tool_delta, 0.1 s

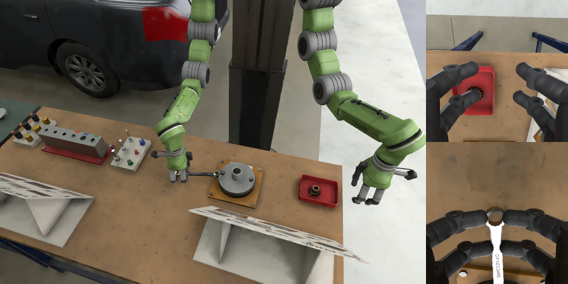R -151 842 562, 2 100 2, 6 -2 100, 13, tips 19 -16 131, 18 13 130, -18 10 130, -18 -12 130. L 424 740 414, 0 100 0, -29 0 -96, 40, tips 18 28 147, 18 -28 147, -18 -28 147, -18 28 147. Base. Camera 885, -3 76 65, 100 4 0

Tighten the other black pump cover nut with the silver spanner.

R494502500500500500487t500515491i500476481m500479484r500523484 L500499499500500500501t500500500i500500500m500500500r500500500 B500500500
